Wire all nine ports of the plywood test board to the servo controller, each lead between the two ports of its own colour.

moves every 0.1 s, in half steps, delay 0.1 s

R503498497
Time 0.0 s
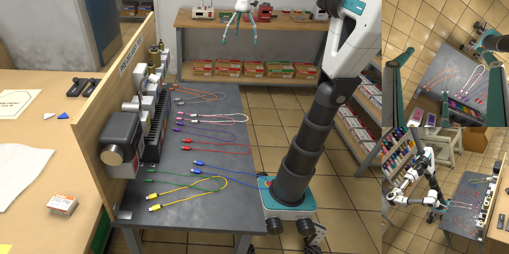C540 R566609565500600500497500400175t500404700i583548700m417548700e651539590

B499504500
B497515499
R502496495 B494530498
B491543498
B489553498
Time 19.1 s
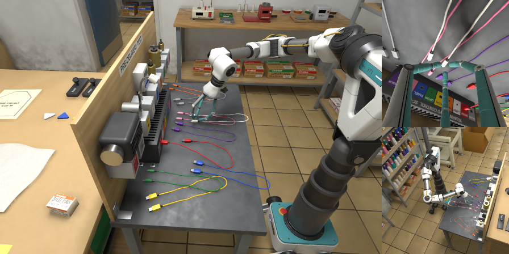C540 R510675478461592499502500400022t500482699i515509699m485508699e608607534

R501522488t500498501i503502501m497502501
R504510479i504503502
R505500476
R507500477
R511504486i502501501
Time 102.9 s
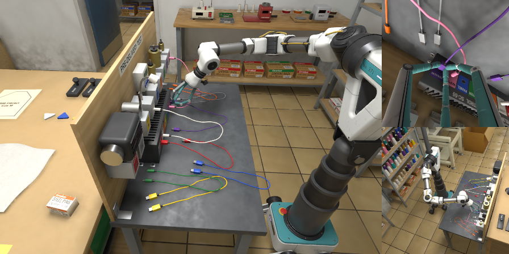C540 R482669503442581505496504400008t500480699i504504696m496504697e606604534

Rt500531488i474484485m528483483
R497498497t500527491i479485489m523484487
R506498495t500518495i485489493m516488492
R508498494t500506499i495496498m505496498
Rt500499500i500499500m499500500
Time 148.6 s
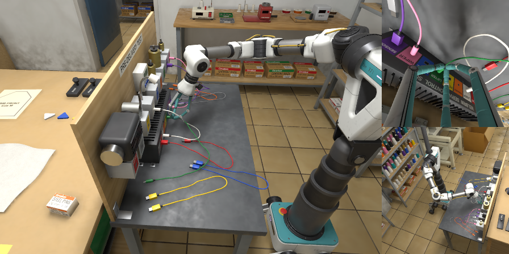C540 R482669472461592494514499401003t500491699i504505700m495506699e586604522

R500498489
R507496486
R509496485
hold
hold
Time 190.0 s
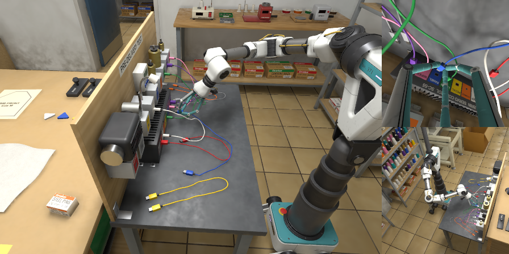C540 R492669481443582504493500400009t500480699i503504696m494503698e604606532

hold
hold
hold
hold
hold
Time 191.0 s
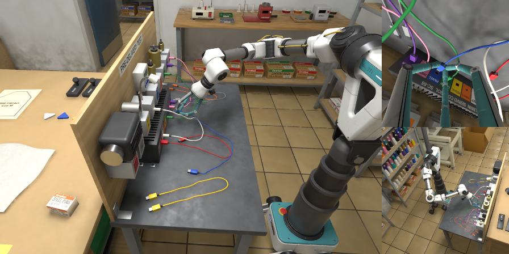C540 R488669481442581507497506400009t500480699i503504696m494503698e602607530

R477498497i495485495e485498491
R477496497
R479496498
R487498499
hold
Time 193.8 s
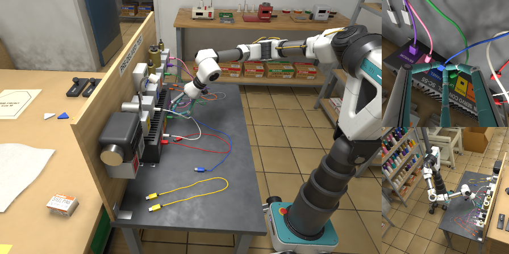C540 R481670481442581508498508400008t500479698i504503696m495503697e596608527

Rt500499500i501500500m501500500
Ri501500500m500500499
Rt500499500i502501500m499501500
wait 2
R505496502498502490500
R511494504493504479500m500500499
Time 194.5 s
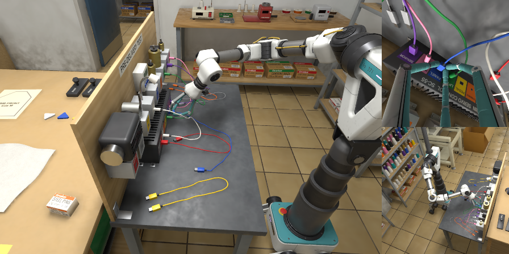C540 R481670481441581507498508400014t500476699i506505696m494504698e597608527

R511492506489506472500
R512492503486508469500
R510494502489506476500t500501500m501498500
Rt500503500
Rt500504500
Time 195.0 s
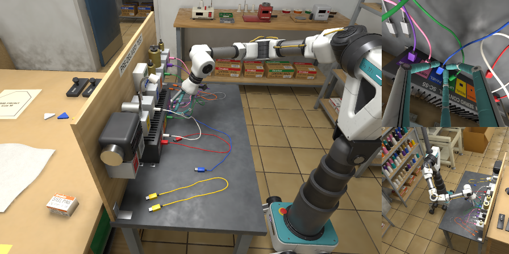C540 R484670482457590503495501400014t500477699i506505696m493506698e592607525

Rt500499501i505501503m498499501
Rt500503501i502500503m501498501
Rm501498501
Rt500505500i497498501m502498501
Rt500505500i496498500m503497500
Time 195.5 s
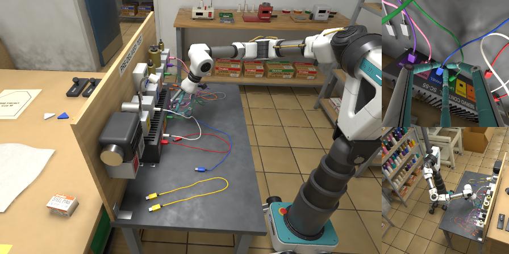C540 R485670482459591502495500400012t500481700i509505699m493505699e592607525

Rt500501500i496497500m504496500
Ri495497500m505496500
Ri495497500m505495499
Ri494497500m506495499
Rt500504499i495498498m506495497
Rt500509497i489495494m513491494
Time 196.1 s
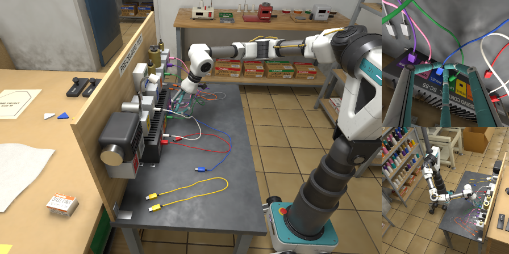C540 R485670482459591502495500400007t500482700i504501701m495504701e592607525

Rt500515495i482492491m520487490
Rt500515495
Rt500508498i491498497m510491495
Rt500507498i492498497
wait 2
R498496490
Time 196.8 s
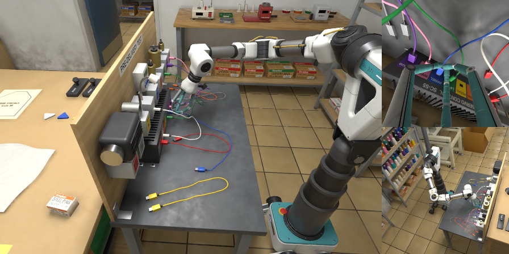C540 R485670482459591503494500400003t500484699i501498698m499506700e592607525

R493494484
R486494484
R478494490
R473492493
R468490493
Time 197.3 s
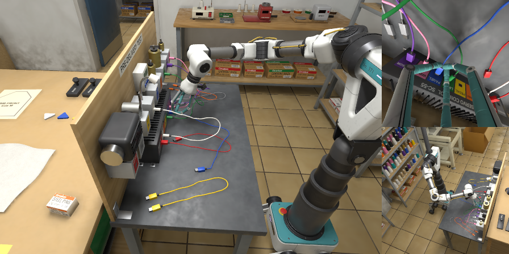C540 R484670481461592503494501400004t500483699i501497698m499505700e590607523

R467490491
Rt500510497i490498496m510490494
Rt500509498i491500497m508491495
hold
hold
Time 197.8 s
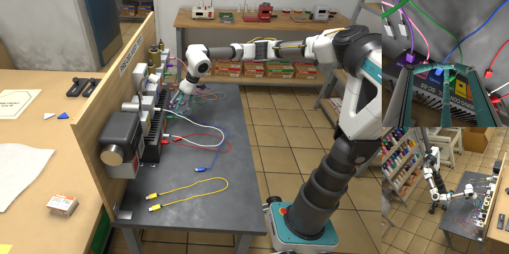C540 R484670481462592504492501400005t500482699i501496698m499504700e588607522

hold
hold
hold
hold
R478490490
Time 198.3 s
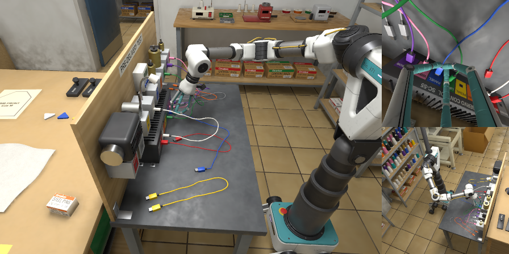C540 R484670481462593504492501400005t500482699i501496698m499504700e588607521

R489492490
R493494490
R495494489
R488494488t500511497i491500497m509491495
R482494489t500513497i490499496m511490494
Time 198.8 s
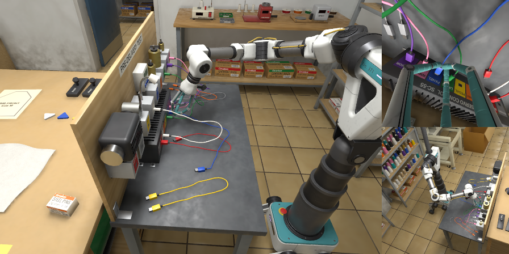C540 R484670480460592504493501400006t500482699i500495698m499504700e589607523

R474494490t500514497i488499496m512489494
R467492491t500515496i487498495m513489493
R462492489t500516495i486497494m515488492
R456492489t500517495i484496493m516487491
Rt500518495i483495493m517486491
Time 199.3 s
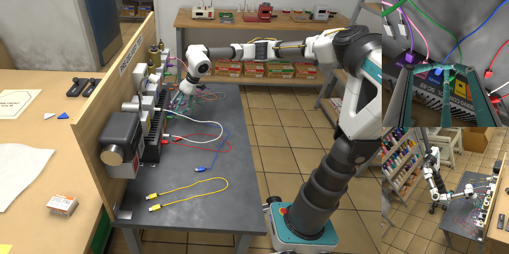C540 R484670481462592504492501400006t500482699i501495698m501504699e588607521

Rt500519495i482495492m517485490
Rt500520494i480494491m518485489
Rt500521494i479494490m519484488
Rt500522493i478493489m520483487
R460490490t500523493i476492489m521482487
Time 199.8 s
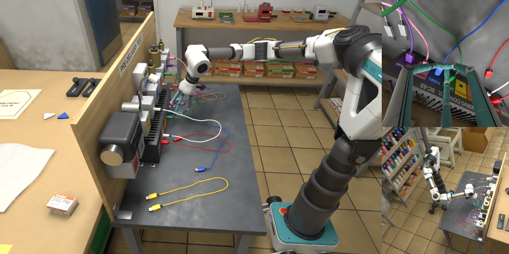C540 R484671481463593505491502400006t500482699i501495697m502504699e587608521

R468490488
R479490488
R490492487
R498492486
R494492487
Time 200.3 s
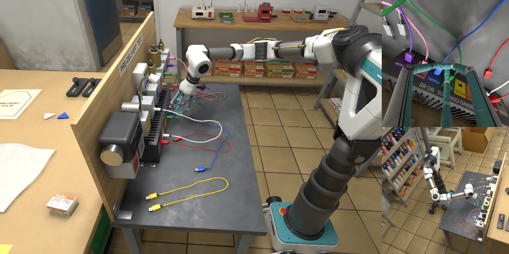C540 R484670480461592504492501400006t500482699i500494698m503504699e588608521

R488492488
R478492490
R472492491
R465492491
R458490490
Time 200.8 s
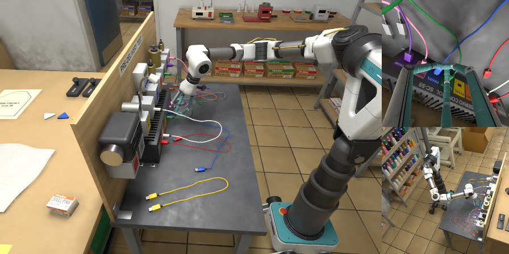C540 R484670480461592504493501400006t500482699i500494698m503504699e588608522

R452490491
R448490491
Rt500518495i484497492m514486491
Rt500512498i490500497m507490496
Rt500510499i493502498m504492497
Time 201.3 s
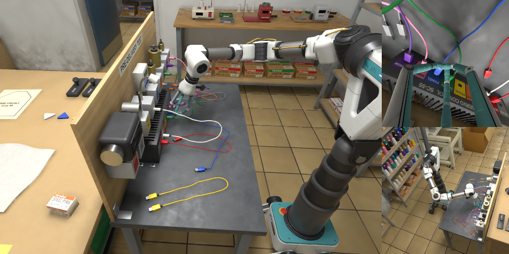C540 R484671480464593505491501400006t500482698i500494697m503504699e586608520

hold
R448490493
hold
R450490492
R453488493t500511498i492501497m507491496
R457486493t500512498i491500497m508490495
R458482495t500510498i493502498m505491496
R458480495
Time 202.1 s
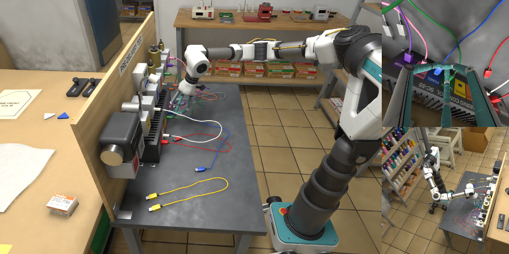C540 R484670480464593505491501400006t500482699i500494698m502505699e586608520

R458478495
R458476495
Rt500512498i491500497m507490496
Rm508490495
Rt500513497i490499496m509489494
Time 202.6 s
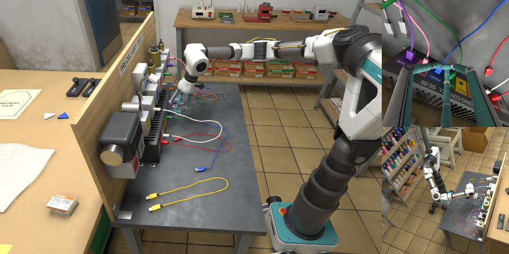C540 R483669480463593504492501400007t500482699i500495698m501505699e586607520

Rt500514496i488498495m511488493
Rt500516496i487498494m512487493
Ri486497493m513486492
R468486492t500518495i484496493m514486491
R480488494t500519495i483495492m516485491
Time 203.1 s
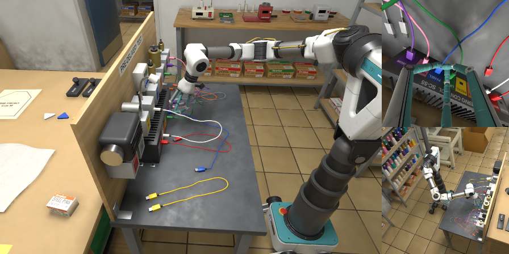C540 R483669480463593504492501400006t500482699i500495698m502505699e586607520

R494492496t500520494i482494491m517484490
R507496497t500521494i481493491m518483489
R519498498t500522493i479493489m519482488
R518498496t500523492i478492488m521481487
Ri477491487m522480486
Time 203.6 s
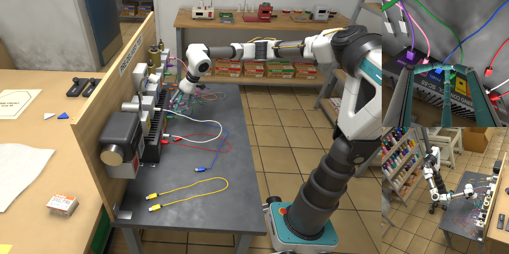C540 R483669480460591503493501400005t500484699i499496698m502506699e589607523

R510498498
Rt500517495i480492490m519481488
Rt500507499i502504504m504492497
R503496497t500506499i504504506m503492498
R508490499t500508497i501503503m506491496
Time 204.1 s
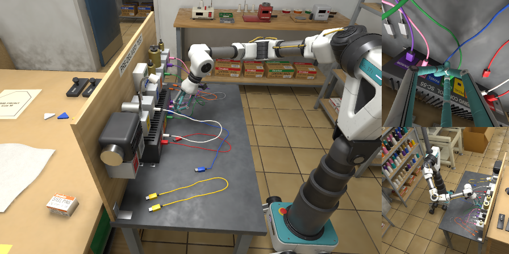C540 R485669480459591503495500400017t500498695i478485686m516497692e591607524

R510488498t500509496i499501501m508489494
R508490499t500510496i498501500m509489493
Rt500511496i498500500m509488493
hold
Rt500509497i504504502m503492495
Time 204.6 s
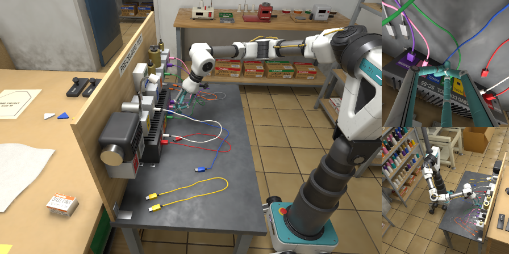C540 R486668480459591502494500400019t500500695i476485686m518496692e592607525

Rt500499499i516511507m491499500
R501494497t500485503i533520512m474510506
Rt500478505i542525514m465515508
Ri535521511m472510506
Rt500493501m486503501
Rt500498500
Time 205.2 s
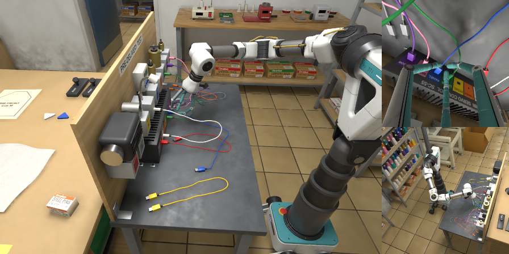C540 R486668480459591502495500400024t500480700i515509699m485511699e592607525

hold
hold
R516478497
R532460494t500498500i501501500m499500500
R555450486
R574456473499498503500
